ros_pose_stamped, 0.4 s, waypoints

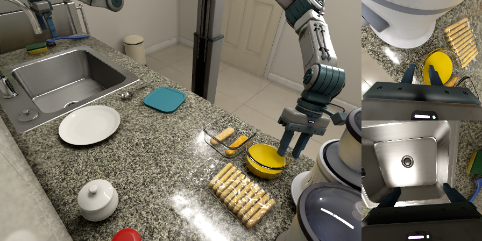R 725 -239 175, 0 0 -100, 0 -100 0, 110. L 510 803 53, 38 8 -92, 72 -64 24, 36. Camera 1007 868 526, -53 -52 -67, -71 71 1
right_pose: {position: {x: 0.7249, y: -0.2392, z: 0.1745}, orientation: {x: 1.000, y: 0.000, z: 0.000, w: 0.000}}
right_gripper: {position: 0.1100}
left_pose: {position: {x: 0.5105, y: 0.8030, z: 0.0535}, orientation: {x: 0.886, y: 0.419, z: 0.191, w: 0.048}}
left_gripper: {position: 0.0357}

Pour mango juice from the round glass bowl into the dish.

right_pose: {position: {x: 0.7250, y: -0.2391, z: 0.1745}, orientation: {x: 1.000, y: 0.000, z: 0.000, w: 0.000}}
left_pose: {position: {x: 0.5099, y: 0.8031, z: 0.0526}, orientation: {x: 0.886, y: 0.419, z: 0.191, w: 0.048}}
left_gripper: {position: 0.0044}
